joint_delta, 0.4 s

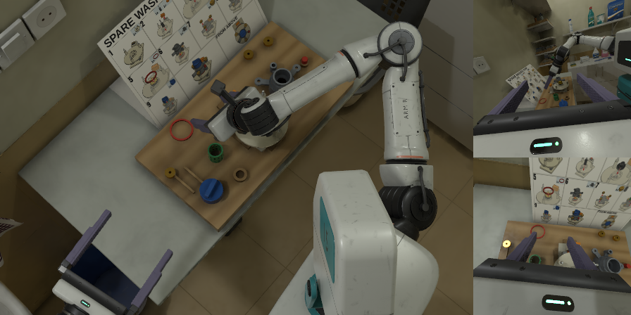R joints 120 53 -115 122 -113 72 83, 531 -244 148, 60 -10 -80, -16 -99 0, 80. L joints 39 38 -5 109 -60 76 -42, 432 107 328, 7 -100 -7, -99 -6 -9, 128. Torso joints 343. Camera 90 216 1493, 22 -28 -93, -81 -58 -2

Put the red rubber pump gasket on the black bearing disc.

R413326489355455509649500 L502500500500500500502500 T499
